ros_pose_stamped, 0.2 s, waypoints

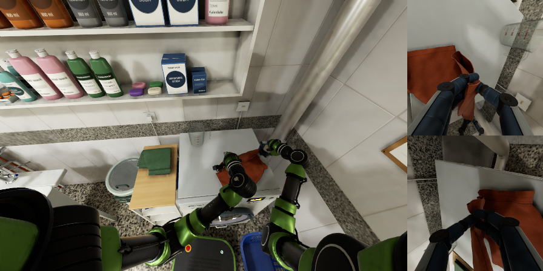R 628 -301 990, 46 29 -84, -75 -39 -54, 0, tips 0 -7 145, 12 6 145, -12 6 146. L 496 -82 1050, 57 7 -82, 78 29 56, 0, tips 0 1 143, 12 -2 147, -12 -6 147. Base. Head 5 48. Camera 112 5 1666, 66 6 -75, 9 -100 0
right_pose: {position: {x: 0.6283, y: -0.3015, z: 0.9900}, orientation: {x: -0.823, y: 0.493, z: -0.127, w: 0.251}}
right_gripper: {position: 0.0000}
right_thumb: {thumb_x: 0.0000, thumb_y: -0.0067, thumb_z: 0.1450}
right_index: {index_x: 0.0115, index_y: 0.0060, index_z: 0.1448}
right_middle: {middle_x: -0.0115, middle_y: 0.0057, middle_z: 0.1461}
left_pose: {position: {x: 0.4956, y: -0.0815, z: 1.0496}, orientation: {x: 0.562, y: 0.771, z: 0.204, w: 0.221}}
left_gripper: {position: 0.0000}
left_thumb: {thumb_x: 0.0000, thumb_y: 0.0009, thumb_z: 0.1433}
left_index: {index_x: 0.0115, index_y: -0.0016, index_z: 0.1472}
left_middle: {middle_x: -0.0115, middle_y: -0.0060, middle_z: 0.1474}
base: {forward: 0.0000, left: 0.0000, turn_left: 0.000}
head: {pan: 0.086, tilt: 0.839}

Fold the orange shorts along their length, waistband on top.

right_pose: {position: {x: 0.6179, y: -0.3063, z: 0.9801}, orientation: {x: -0.818, y: 0.491, z: -0.135, w: 0.268}}
right_thumb: {thumb_x: 0.0000, thumb_y: 0.0249, thumb_z: 0.1237}
right_index: {index_x: 0.0115, index_y: -0.0154, index_z: 0.1328}
right_middle: {middle_x: -0.0115, middle_y: -0.0191, middle_z: 0.1317}
left_pose: {position: {x: 0.4830, y: -0.0839, z: 1.0281}, orientation: {x: 0.562, y: 0.766, z: 0.209, w: 0.234}}
left_gripper: {position: 0.0001}
left_thumb: {thumb_x: 0.0000, thumb_y: -0.0269, thumb_z: 0.1236}
left_index: {index_x: 0.0115, index_y: 0.0247, index_z: 0.1311}
left_middle: {middle_x: -0.0115, middle_y: 0.0211, middle_z: 0.1314}
base: {forward: 0.0000, left: -0.0001, turn_left: 0.000}
